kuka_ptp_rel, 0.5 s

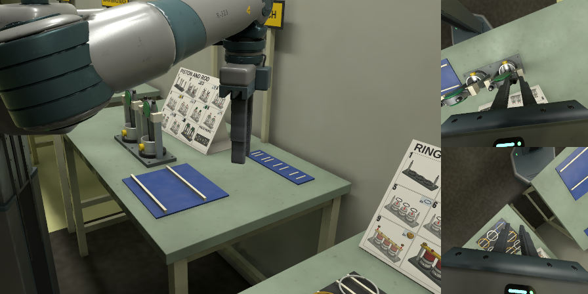R joints 106 66 -91 117 102 -99 74, 499 -379 328, 0 0 -100, 39 92 0, 26. L joints 89 127 -83 141 95 -94 -149, 173 551 242, 0 0 -100, -29 96 0, 26. Torso joints 805. Base. Camera 396 -1015 604, 10 92 -38, 100 -10 1

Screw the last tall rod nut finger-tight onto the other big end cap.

R: PTP_REL {A1 -0.18, A2 0.07, A3 -0.08, A4 0.11, A5 -0.18, A6 0.20, A7 0.00}
L: PTP_REL {A1 -0.36, A2 0.12, A3 -0.29, A4 -0.01, A5 -0.30, A6 0.69, A7 32.18}
L: GRIP(21.2)
SET_torso({t1 2.0})
